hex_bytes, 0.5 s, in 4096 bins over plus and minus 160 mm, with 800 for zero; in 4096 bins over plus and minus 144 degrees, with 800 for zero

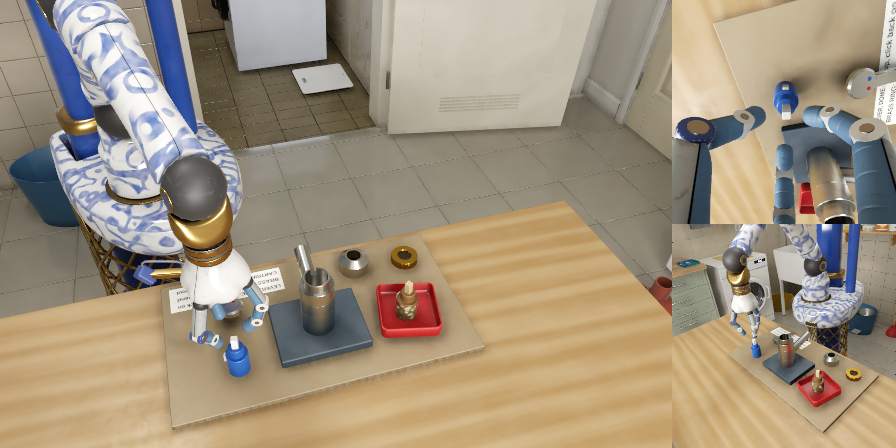R -163 659 521, 2 100 1, 44 -1 90, 40, tips 0 -28 147, 24 14 147, -24 14 147. Camera 781, -1 67 75, 100 1 0

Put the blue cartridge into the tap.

80281F9DD7FF8017EDB82800800800800800800800800800
